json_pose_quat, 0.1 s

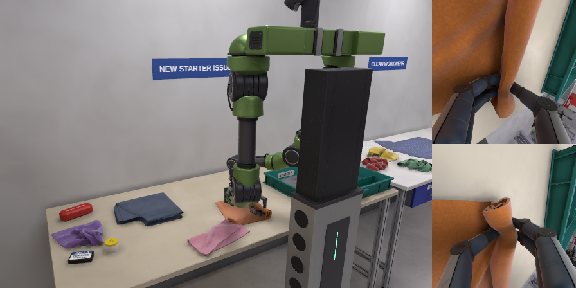R 506 -118 36, 0 -64 -77, 0 -77 64, 10, tips 0 -12 143, 12 15 146, -12 16 146. L 334 -87 35, 0 -62 -78, 0 -78 62, 7, tips 0 13 144, 12 -11 145, -12 -10 145. Base. Camera -797 876 815, 82 -49 -28, -51 -86 0
{"right": {"position": [0.506, -0.118, 0.036], "rotation": [0.340, 0.940, -0.001, -0.001], "gripper": 0.010, "thumb": [0.000, -0.012, 0.143], "index": [0.012, 0.015, 0.146], "middle": [-0.012, 0.016, 0.146]}, "left": {"position": [0.334, -0.087, 0.035], "rotation": [0.330, 0.944, -0.002, -0.001], "gripper": 0.007, "thumb": [0.000, 0.013, 0.144], "index": [0.012, -0.011, 0.145], "middle": [-0.012, -0.010, 0.145]}, "base": [0.000, 0.000, 0.000]}

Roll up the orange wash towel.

{"right": {"position": [0.506, -0.112, 0.036], "rotation": [0.309, 0.951, -0.002, 0.002], "thumb": [0.000, -0.016, 0.144], "index": [0.012, 0.016, 0.145], "middle": [-0.012, 0.016, 0.145]}, "left": {"position": [0.334, -0.081, 0.036], "rotation": [0.269, 0.963, -0.002, -0.001], "gripper": 0.008, "thumb": [0.000, 0.015, 0.144], "index": [0.012, -0.015, 0.146], "middle": [-0.012, -0.014, 0.146]}}
